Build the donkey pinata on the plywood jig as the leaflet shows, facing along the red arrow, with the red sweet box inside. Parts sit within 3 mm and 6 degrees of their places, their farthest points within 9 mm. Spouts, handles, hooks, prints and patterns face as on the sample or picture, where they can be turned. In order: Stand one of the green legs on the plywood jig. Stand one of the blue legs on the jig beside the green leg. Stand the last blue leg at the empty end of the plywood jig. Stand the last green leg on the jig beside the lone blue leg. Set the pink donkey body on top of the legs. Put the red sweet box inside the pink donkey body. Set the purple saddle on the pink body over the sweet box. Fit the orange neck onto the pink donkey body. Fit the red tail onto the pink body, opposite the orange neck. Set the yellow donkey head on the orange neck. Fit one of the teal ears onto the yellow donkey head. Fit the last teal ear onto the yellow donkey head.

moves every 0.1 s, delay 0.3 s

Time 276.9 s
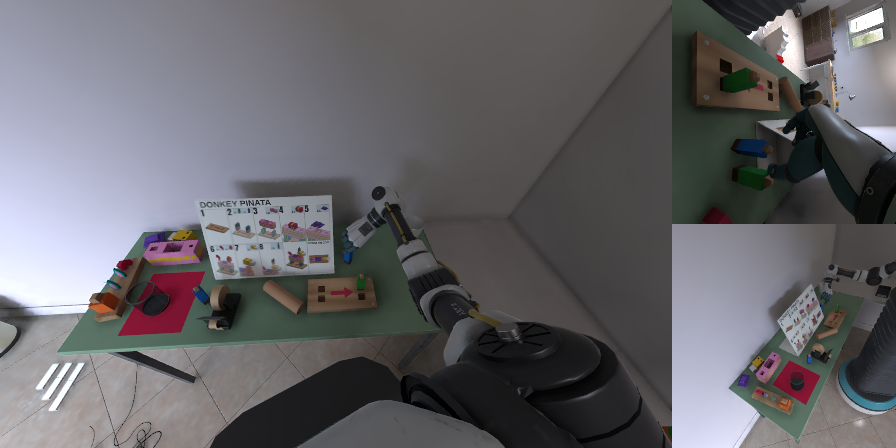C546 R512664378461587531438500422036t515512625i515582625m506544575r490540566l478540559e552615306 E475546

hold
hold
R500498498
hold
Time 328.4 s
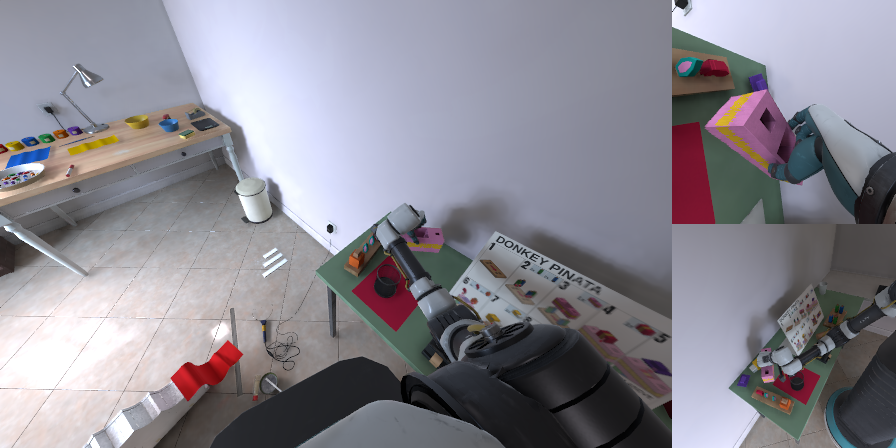C546 R572658386551586497505500600035t515513624i515582626m506545563r490542556l478541551e565625285 E475546

R487491496500481500500
R487492496500481501500
R487492495500481501500
R487492494500480500500
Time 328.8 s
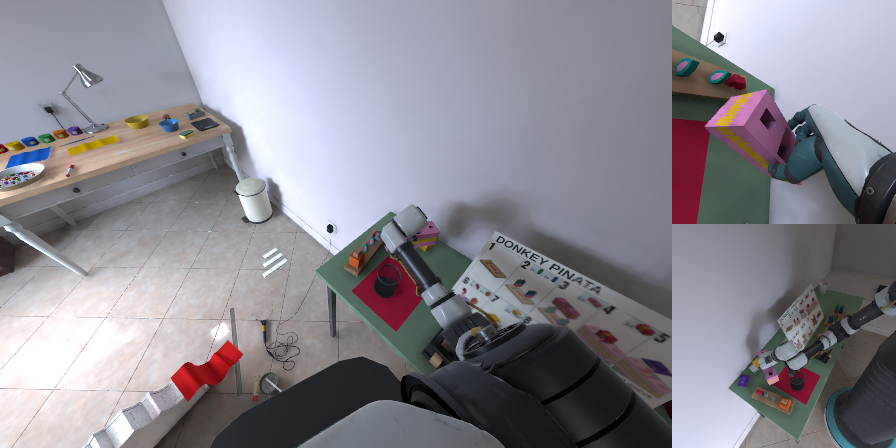C546 R567654386549586511477501597035t515513624i515582626m506545563r490542556l478541551e572624281 E475546

R488493493500481500500
R489493493500481500500
R489493492500481501500
R489493492500481501500
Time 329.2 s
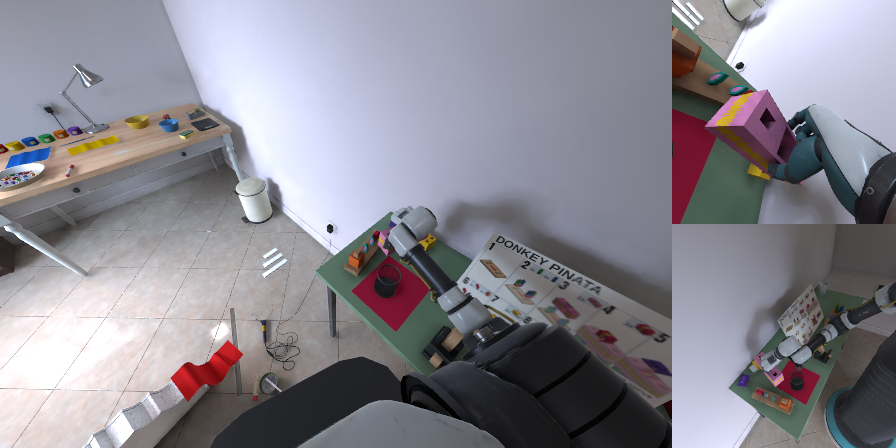C546 R562652385545586523453501588035t515513624i515582626m506545563r490542556l478541551e579621279 E475546

R489493492500481500500
R490493491500481500500
R490493491500481500500
R490494491500480501500
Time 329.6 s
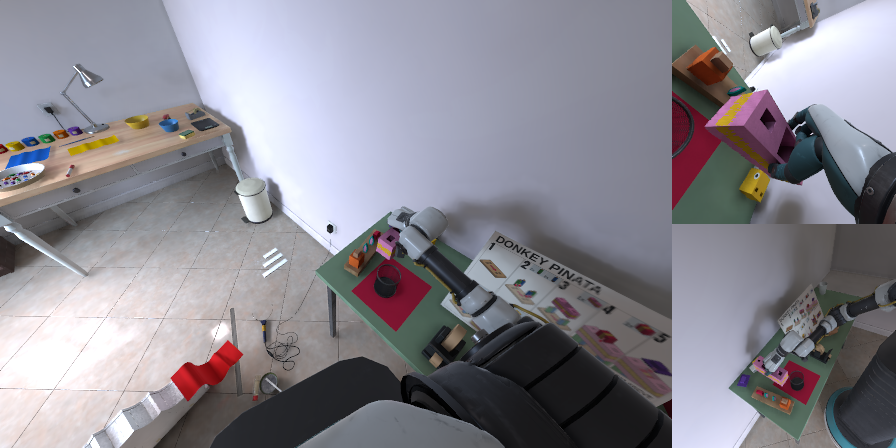C546 R557650382536586535430500572035t515513624i515582626m506545563r490542556l478541551e589614277 E475546

R491494491500481501500
R491494491500481500500
R490494491499481500500
R490494491499481500500
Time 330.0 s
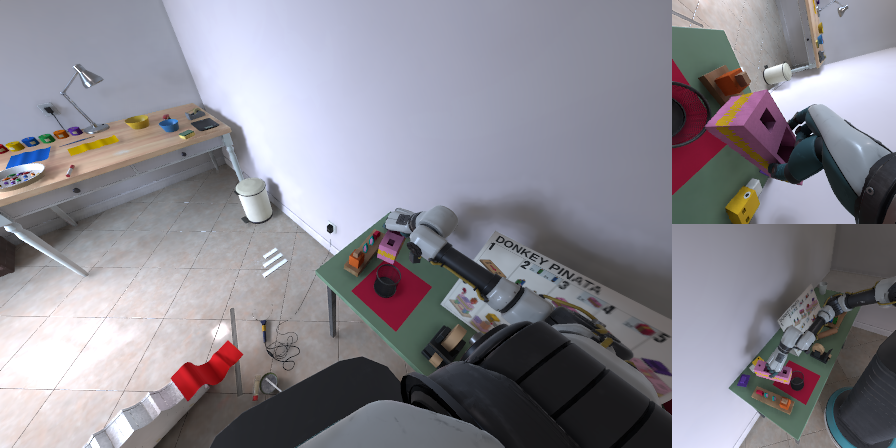C546 R553648379525586544413500549035t515513624i515582626m506545563r490542556l478541551e600603277 E475546

R491494491500481500500
R491494491500481500500
R490494490500481500500
R490494490499481500500
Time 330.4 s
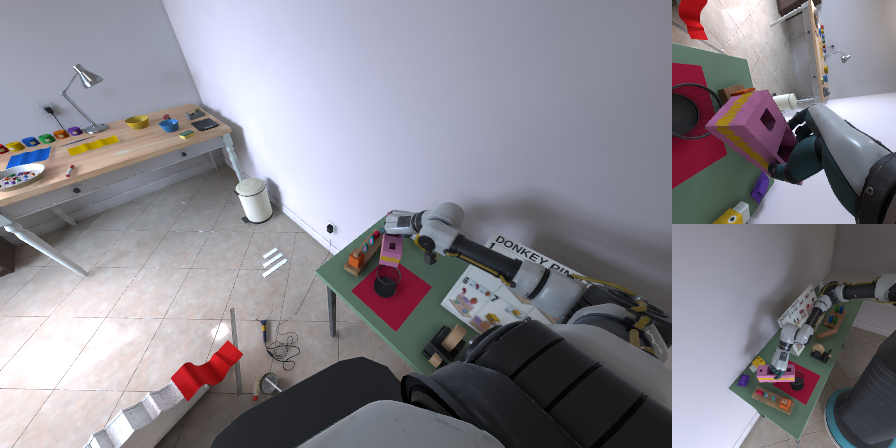C546 R548645375510586549402500519035t515513624i515582626m506545563r490542556l478541551e608586282 E475546

R491494490499481500500
R491494490500480500500
R490494489500480500500
R490494489499481501500
